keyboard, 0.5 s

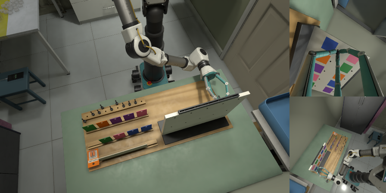R 339 755 339, 24 -3 -97, -1 -100 3, 10, tips 0 -11 199, 10 6 199, -10 6 199. Base. Camera 889, -3 90 44, 100 4 0

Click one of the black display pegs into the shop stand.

> d2 s9 i1 e1 x10
